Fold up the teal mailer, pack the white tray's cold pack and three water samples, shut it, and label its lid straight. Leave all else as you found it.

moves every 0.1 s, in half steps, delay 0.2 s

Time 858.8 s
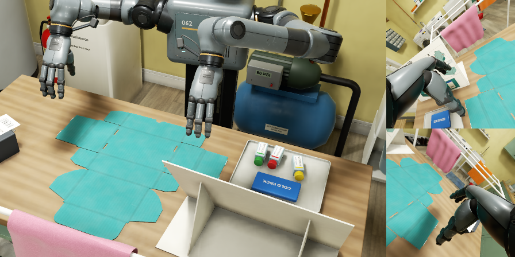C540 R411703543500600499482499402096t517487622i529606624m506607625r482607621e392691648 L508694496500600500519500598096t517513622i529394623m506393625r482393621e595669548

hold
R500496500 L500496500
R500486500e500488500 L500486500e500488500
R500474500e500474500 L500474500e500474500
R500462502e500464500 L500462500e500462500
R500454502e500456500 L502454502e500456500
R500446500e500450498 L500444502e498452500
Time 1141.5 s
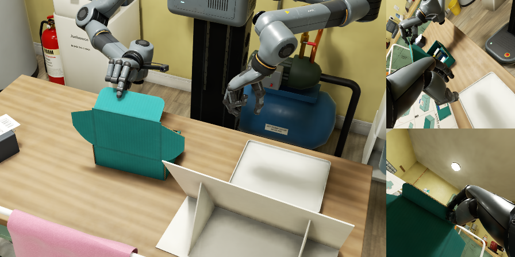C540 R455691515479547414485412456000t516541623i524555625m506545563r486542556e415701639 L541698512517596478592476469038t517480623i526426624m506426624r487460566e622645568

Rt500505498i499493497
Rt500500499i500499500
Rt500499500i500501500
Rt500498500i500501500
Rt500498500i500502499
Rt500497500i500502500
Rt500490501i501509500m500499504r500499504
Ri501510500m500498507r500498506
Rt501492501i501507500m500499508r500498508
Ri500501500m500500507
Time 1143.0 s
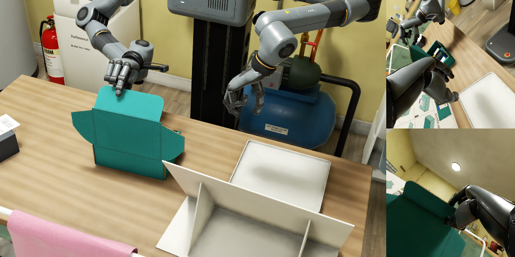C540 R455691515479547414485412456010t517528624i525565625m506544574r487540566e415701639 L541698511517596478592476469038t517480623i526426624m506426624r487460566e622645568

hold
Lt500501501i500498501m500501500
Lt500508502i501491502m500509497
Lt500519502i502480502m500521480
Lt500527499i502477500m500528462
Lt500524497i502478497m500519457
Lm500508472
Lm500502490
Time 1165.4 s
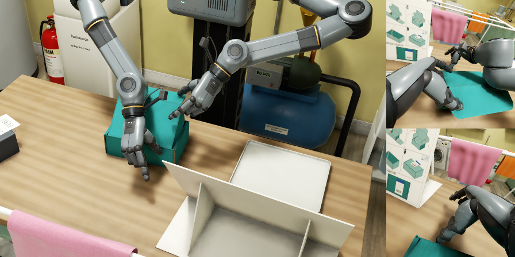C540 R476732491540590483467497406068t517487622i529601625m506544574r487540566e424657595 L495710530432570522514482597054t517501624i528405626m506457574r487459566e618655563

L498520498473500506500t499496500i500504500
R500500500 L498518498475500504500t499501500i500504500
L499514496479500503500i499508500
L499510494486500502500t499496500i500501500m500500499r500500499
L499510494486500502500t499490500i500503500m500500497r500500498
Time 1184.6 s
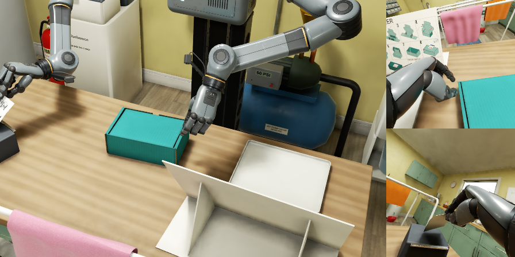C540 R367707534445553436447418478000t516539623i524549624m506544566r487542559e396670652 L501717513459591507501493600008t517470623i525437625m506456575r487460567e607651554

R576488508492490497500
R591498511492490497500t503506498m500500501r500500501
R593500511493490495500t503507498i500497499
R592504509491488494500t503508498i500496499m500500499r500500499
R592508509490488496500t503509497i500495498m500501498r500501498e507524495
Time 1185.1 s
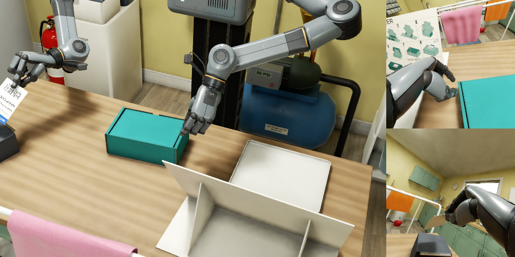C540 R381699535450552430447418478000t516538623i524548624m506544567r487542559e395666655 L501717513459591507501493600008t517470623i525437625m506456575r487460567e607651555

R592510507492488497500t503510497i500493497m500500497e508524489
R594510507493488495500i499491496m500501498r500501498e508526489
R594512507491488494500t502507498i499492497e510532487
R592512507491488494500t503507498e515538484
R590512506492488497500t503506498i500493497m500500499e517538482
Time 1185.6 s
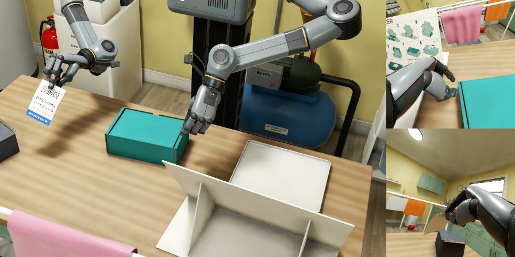C540 R407701537460548422445419478000t516541623i524550625m506545565r486543557e396673653 L501717513459591507501493600008t517470623i525437625m506456575r487460567e607651555

R592512509492488497500t503505499i500494498e519538481
R592512509493488495500t503503499i500497499m500499501r500499501e522540477
R592512507493488495500t502503499m500499502r500499502e524540475
R592510505491488494500m500499503r500499503e528542474
R592510507491488494500e533542473
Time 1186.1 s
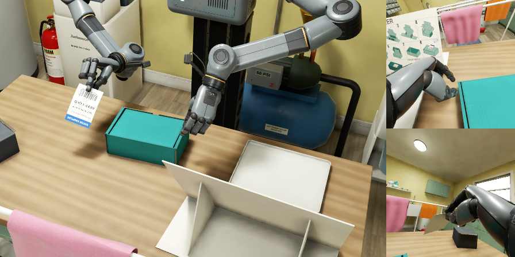C540 R432704539471543414444420478000t516540623i524550625m506545564r486543557e401683648 L501717513459591507501493600008t517470623i525437625m506456575r487460567e607651555

R592514509493488495500e533540473
R592512507492488497500e537540471
R592510507492488497500e541538472
R586510506493488495500e539534474
R554506505
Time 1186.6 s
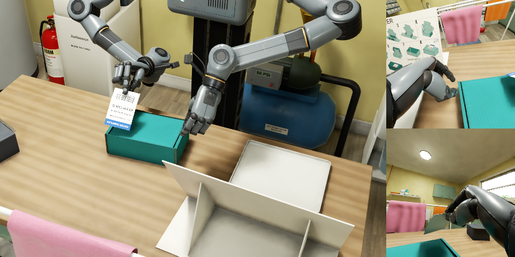C540 R458707540482537409443420479000t516540623i524550625m506544566r487542559e410695641 L501717513459591507501493600008t517470623i525437625m506456575r487460567e607651555

hold
R500500500
hold
R500502500
R503508494497506495500
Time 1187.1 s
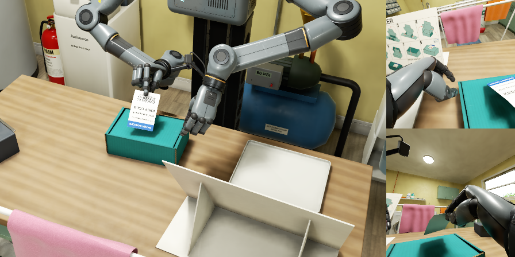C540 R470708541488534407443421478000t516540623i524550625m506544566r487542560e416700637 L501717513459591507501493600008t517470623i525437625m506456575r487460567e607651555

R506516491496514489500
R506520489498518488500
R506518489498516488500
R503512494499510492500
hold
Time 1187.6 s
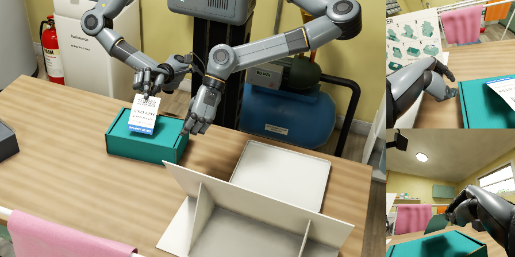C540 R471711539482533407436424485000t516540623i524550625m506544566r487542560e422704635 L501717513459591507501493600008t517470623i525437625m506456575r487460567e607651555

hold
hold
R494506499500502500500 Lt500497500i500503500
R490512500500504502500 Lt500496499i499504499
R493516503 Lt500498500i500502500
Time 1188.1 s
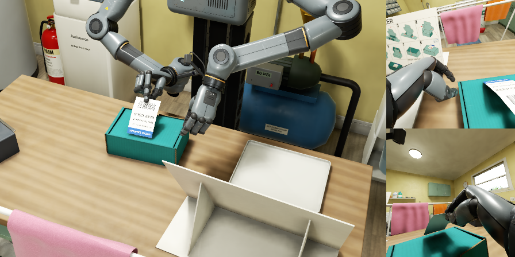C540 R471712539479534408433427488000t516540623i524550625m506544566r487542560e425706634 L500717513459591507501493600008t517470623i525437625m506456575r487460567e607651555

R499518506 Lt500497499i500504499
R501518506 Lt501493499i500507498m500500497r500500498
R503518507 Lt500500501i500501500m500501500r500500499
R503518509 Li500497501m500500501r500500501
R502518511e502500500 L494500501r500500501
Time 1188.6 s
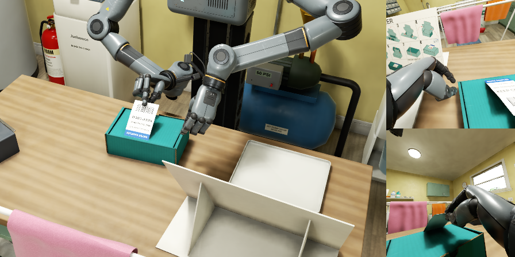C540 R470717539478533408433426490000t516540623i524550625m506544566r487542560e425707636 L501717513459591507501493600000t517466623i524443624m506456574r487460566e607651555

R503518509 L462504510e467506481
R501518506 L426510521t500501500
R499520506 L409512524
R499518506 L407512524
L411512524e417524475
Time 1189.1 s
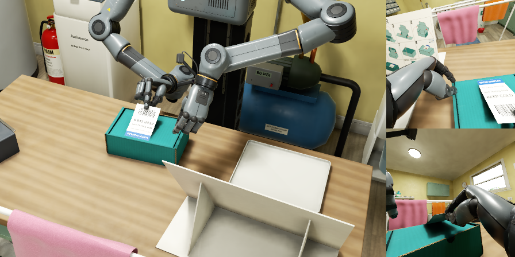C540 R471722541478533408433426490000t516540623i524550625m506544566r487542560e426708636 L493718515459591507501493600003t517467624i525440625m506456575r487460567e601653551

L419516524
R500500500 L441522517
L464528510
L483528505
L493524503
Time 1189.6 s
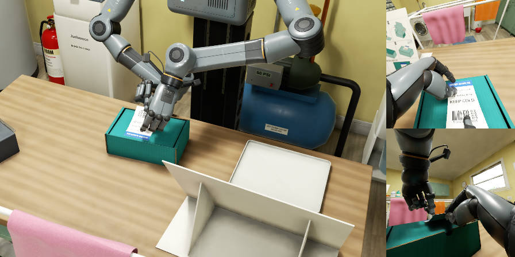C540 R470724542478533408433426490000t516540623i524550625m506544566r487542560e427709637 L470723521459591507501493600003t517468624i525440625m506456575r487460567e580661545

L498520502
L500524502
hold
Rt503506498i499495498 Lt499501500i500499500
Rt503507498i499494497m500501499r500500499
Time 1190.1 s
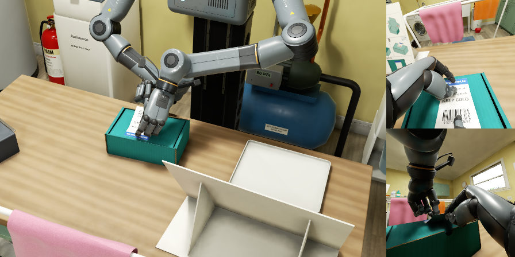C540 R470724542477533408433426490000t516539623i524550625m506544566r487542560e427708637 L468727521458591506501493600002t518467624i525441625m506456575r487460567e577665546

Rt503508498i499493497m500501498r500501498
Rt503507498i500495498
R498498498t501503499i500499500m500499500r500500501 Lt498502501
R496496497t500501500i500501501m500499502 Li500499501
R494494499t500500499i500502501
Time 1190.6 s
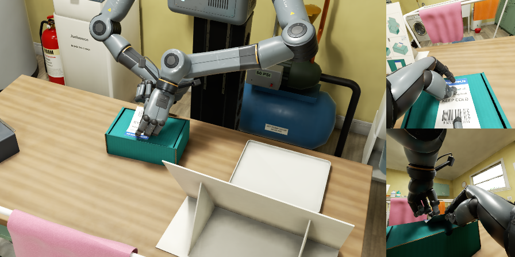C540 R470724542478533408433426490000t516539623i524548624m506545565r487543558e427709637 L468727521458591506501493600002t517467623i525440625m506456575r487460567e577665546

R494494499i500501500m500500501
R492494499t500501499i500502500 Lt498503500
R492494499t500498500i500505501 Li500498500
Rt500492500i501513501m500500503r500499503
Rt500489500i501513501m500500505r500499505
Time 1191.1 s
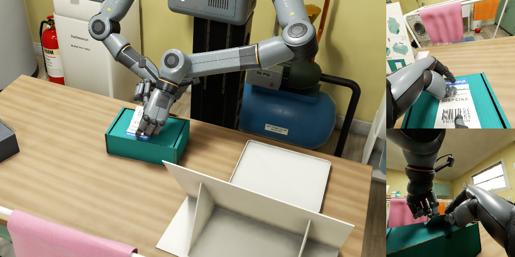C540 R470722542478533408433426489000t516535623i524549624m506544567r487542560e426708637 L468727521458590507501493600002t517467624i525441625m506456575r487460567e577665546

Rt501489499i501509500m500500506r500499505 Li500497501
Rm500500505r500499504 Li500499500
Rt503494500 Lt500497499i500504499m500500499r500500499
R501500504m500500502 Lt501495499i500505498m500500497r500500497
R503502509r500500501
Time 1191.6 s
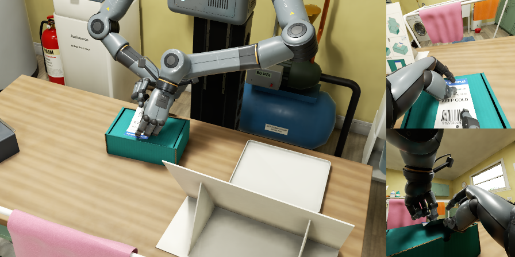C540 R469722542477533408433426490013t515524623i525563625m506544573r487541565e425708638 L468727522458591506501493600002t517467623i525440625m506456575r487460567e577665546

R504502513t502501500 L500520498m500500497r500500497
R506502515t501503500 Li500501500m500500497r500500498
R505500519t501505500 Lm500500497r500499498
R506498523t500505500
R505496531500498498500t500506499e498506526 Lt499501501i501494502m500500505r500500504
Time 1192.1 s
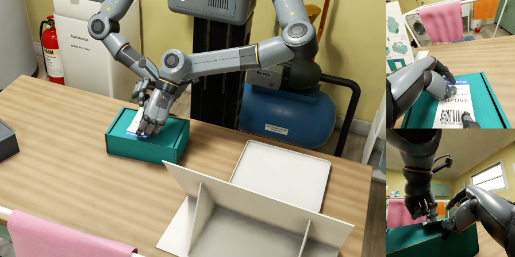C540 R469722544477533408434426490017t518520624i525563625m506544575r487540567e425708638 L468727522458591507501493600000t518466623i524445623m506456571r487460563e577665546

R506494541t500506499e498510540 Lr500501505
R505494545t500507498e496506540 Lt498495500
R501490547t500504498i500503500 L503518496t499488498
R477480543t499500500 L503508496t499484497e496498499
R450474533500500500500t499496501i500504500 L503498492t499483496e498490498
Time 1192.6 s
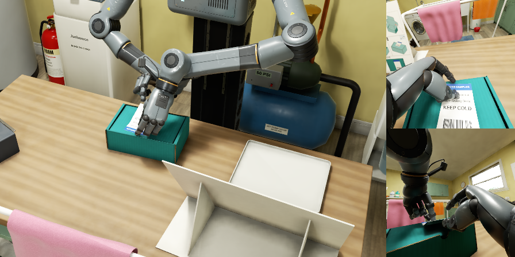C540 R470722551477533408433426490012t518525624i525563625m506544575r487540567e425710645 L467727522458590508502492600015t517480626i525441624m506456575r487460566e577665545

R441468529i500503500 L501486492t499485496
R442466533i500503500 L502476502
R445464538t500497500i500504500 L509480534t500502501
R450466535e456450534 L518494564t500506502
R469480519 L518506568t500507502
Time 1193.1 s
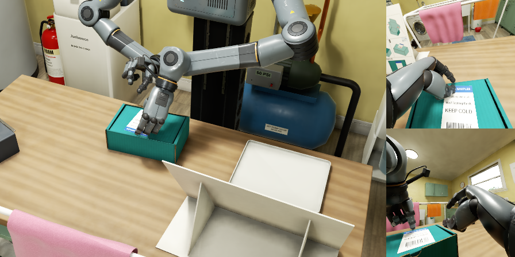C540 R459714561478534408433427489016t517524624i525568625m506544575r487540567e414701656 L468725522459591507501492600000t516461621i525439625m506456575r487460567e578662545

R489494504 L514514553e508508503
R498500498 L509520530
L504520511
L500520502
L498518500
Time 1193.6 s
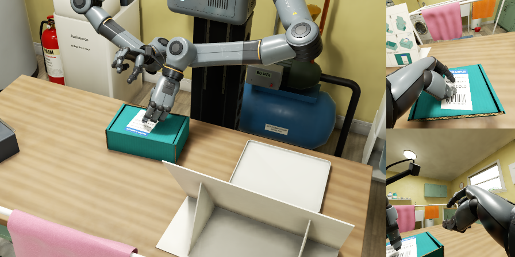C540 R452709566478533408433427490020t517521624i526571625m506544575r487540567e408694661 L472726536459591507501493600003t516467623i525439625m506456575r487460567e581664546

L500518500
hold
Lt500501500i500501500
hold
hold
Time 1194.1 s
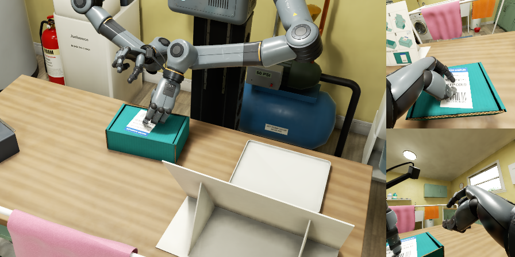C540 R452709566478533408433426490020t517521624i526571625m506544575r487540567e408694660 L472727536458591507501493600003t517467623i525439625m506456575r487460567e581666546

hold
Lt501500501
R496502497
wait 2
R497502495
hold
R497502493502500498500t500499500i500501500 L498516500t500501500i500499500
R497502481513494496500t500498500i500503500 L498508500
R499502465525488494500t500499500i500501500 L498500500
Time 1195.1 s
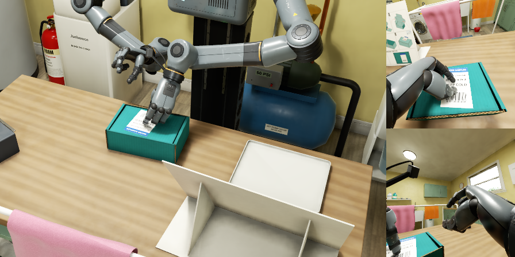C540 R452709566478533408433426490020t517521624i526571625m506544575r487540567e408694660 L472727536458591507501493600003t517467624i525440625m506456575r487460567e581666546

R500502460532486493500t500495500i500504500 L498490500
R502502460532484493500t500498500i500501500 L502482500t499504501i500497501
R504502462532484493500t500494500i500506500 L519486495499502504500t499503500
R506504462532486493500t500499500i500501500e485474479 L534492487501506508500i500498500e550484506
R510506463532486493500t500494500i500506500 L543496483501508508500t500503499i500497499
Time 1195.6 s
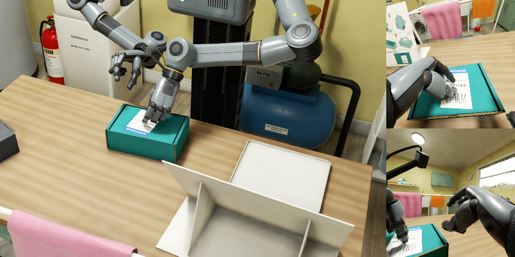C540 R452711558489553416432434468025t516518624i526575625m506544575r487540567e404689659 L472726536459591507501493600005t517468624i525439625m506456575r487460567e581665546

R512508465530484493500t500499500i500501500 L544498481501508508500t500501500i500499500
R513512468530484493500t501494500i501506500 L543498485501508508500t500505500i500495500
R517514470532486493500t500499500i500501500 L543498485501508508500t500503500i500497500
R519514473532486493500t500493500i500507500 L543498485501508508500t500506500i500494500
R521516473532486493500t500498500i500502500e496484461 L541500484501506508500t500501500i500498500
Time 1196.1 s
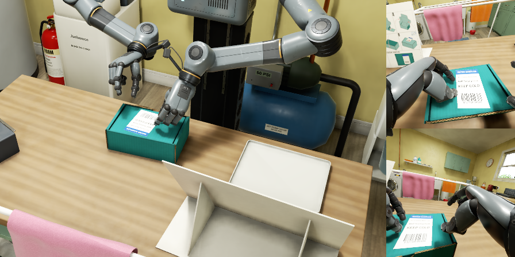C540 R455714549504575434434452442032t517513624i527580625m506544575r487540567e401684653 L482724532453588510508493599011t516472624i525435625m506456575r487460567e596661550

R521516471532486493500t500493500i501507500e497482457 L524500490t501506500i501494500
R521516471532486493500e499484455 L509500497500502502500
R521518473532484491500 Lt500505500
R521518473532484491500
R523518471532486493500
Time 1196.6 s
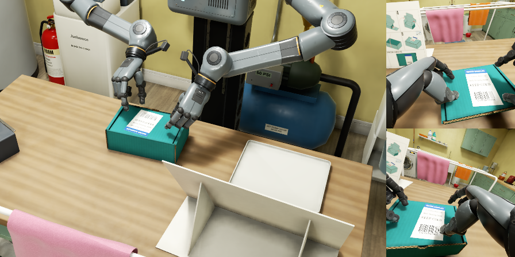C540 R461719542516590460441477423044t517506624i527588625m506544575r487540567e401681642 L490724529449585513513493599021t517479624i526428625m506456575r487460567e605659554

R523516471529486495500
R513510484517492497500
R503502496
R500500502500500498500
hold
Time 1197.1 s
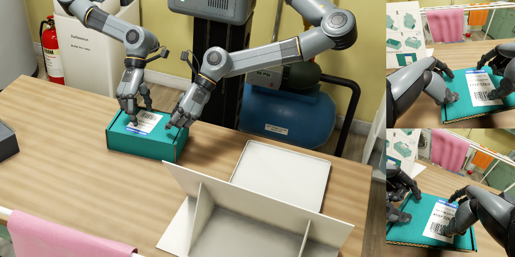C540 R466724535525596487450501413046t517504624i527589625m506544575r487540567e404678630 L490724529449585513513493599024t517482624i526426625m506456575r487460567e606659554

hold
hold
hold
R502498502
hold
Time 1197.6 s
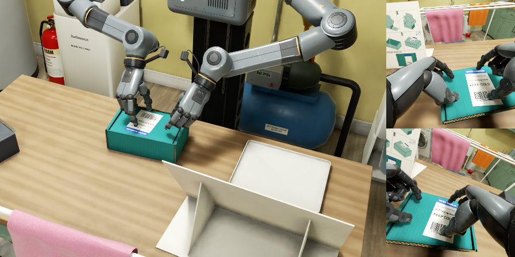C540 R466724536526596487450502413046t517504624i527589625m506544575r487540567e403678631 L490724529449585513513493599024t517482624i526426625m506456575r487460567e606659554

hold
hold
R500508500 L500508500
R500514502 L500516500
R502518502 L500520500
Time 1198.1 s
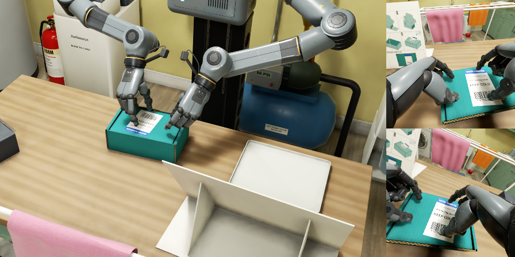C540 R467723536526596487450502413046t517504624i527589625m506544575r487540567e403678630 L490724529449585513513493599024t517482624i526426625m506456575r487460567e606659554

R502518500 L500520502e492504497
R500518500 L500518500e494502497
R498516500 L500518500e496508499
R498514500 Le498512502
Li500498501
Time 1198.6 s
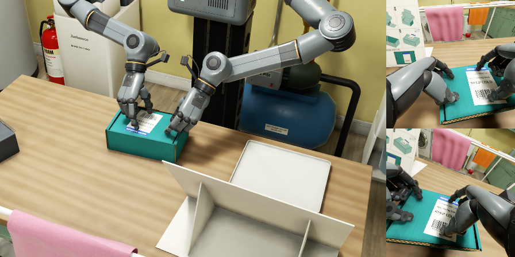C540 R467727536526596486450501413046t517504624i527589625m506544575r487540567e404680631 L490728529448585512513494599024t517482624i526427625m506456575r487460567e605661554

L500518498
hold
L500518500
Rt500499500 Li500498500
Rt501503500i500496500m500500499r500500499
R498512498504496499500t500508500i499492500m500500497r500500497 Li500497500
R498512498504492499500t500510500i499490500
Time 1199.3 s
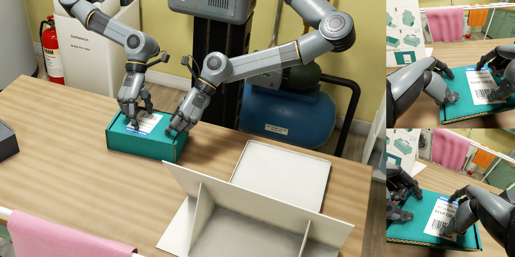C540 R467728536526595485450500413046t517503624i527589625m506544575r487540567e404680631 L490728529448585511513495599024t517481623i526427625m506456575r487460567e605662555

R498512500504490501500t500509500m500500497r500500497 Lt499501500
R498512500504490501500t500504500i500494500m500500497r500500497
R498512498504490499500t499500500i500499500m500500497r500500497 Lt499502500
R498512498504492499500t499498500i500501500m500500497r500500497 Li500497501
Rt499496500i500502500r500501499
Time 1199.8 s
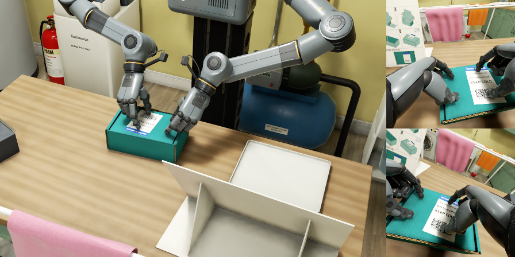C540 R467727536526596487457500410036t518511624i527583625m506544570r487540562e403679632 L490728529448585512514495599024t517481623i526426624m506456575r487460567e605662554

Ri500503500m500501500
Rt500497500m500500502r500501502
Rt500498500i500503500m500500503r500500502 Li500497501
Rt500498500i500504500r500499503 Lt499502501
R500514498500498500500m500500502 L500520500
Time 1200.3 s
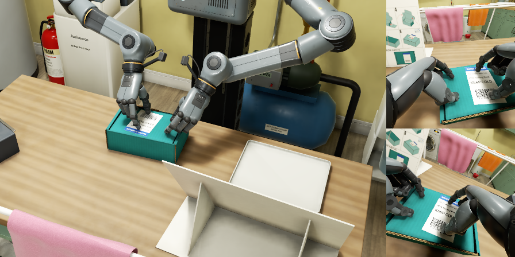C540 R467728536527596488459500409041t517507624i527584625m506544569r487541561e403678632 L490728529448585511513495599024t517481623i526426625m506456575r487460567e605662554

R500516498498498502500m500500502r500500502 L500522500
R500518500498500502500t500499500 Li500496501
R500520500496500501500t500498500i500502500m500500503r500500503e499504504
R500524500494500501500e501508508 Lt498503500
R500526500493500503500t500497500i500501500
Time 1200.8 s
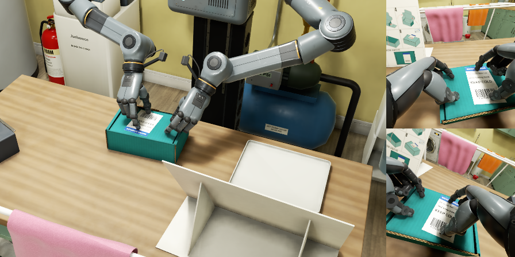C540 R467727536526595486460498408044t517505624i527588625m506544572r487541564e403679633 L490728529448584511514495599023t517481624i526426625m506456575r487460567e605662555

hold
R500528500498502502500 Lt498504500i500496501
Rt499497500
Li500495501
Rt498497500
hold
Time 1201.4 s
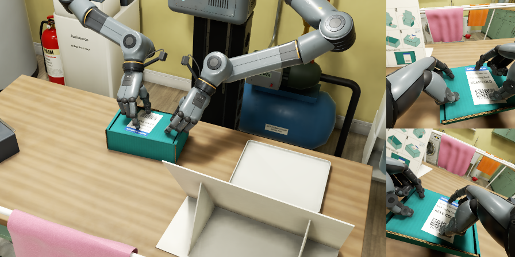C540 R467727536526595484460495408046t518504624i527589625m506544575r487540567e403678634 L490728529448584511513495599024t517482624i526427625m506456575r487460567e605662555

Li500494500
R500528498498498502500
R500528498498494502500
R498528498498492502500t498497500
R498528500498492502500
R498528500498492502500t497497499
R496528499498492502500
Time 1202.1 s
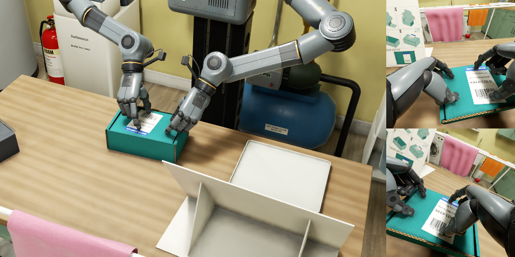C540 R467727536527595485465495406046t518504624i527589625m506544575r487540567e402678634 L490728529448584512514495599024t517481624i526426625m506456575r487460567e605662555

hold
Rt495497500
hold
Rt494498500 Lt497503500
Rt493497500
R494526501t493498500
R491526503
R489526502t492498500
R488526502
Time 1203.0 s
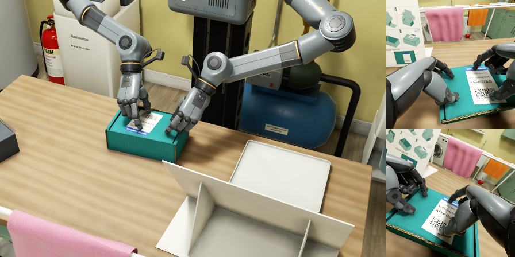C540 R467727536528595486469495405046t519504624i527589625m506544575r487540567e401676634 L490728529448584512514495599024t517481624i526426625m506456575r487460567e605662555

R486526502t491498499
R483528503t490498499
Rt489498498 Li500494501
Rt488498498 Lt497504500
R488526500t487498498
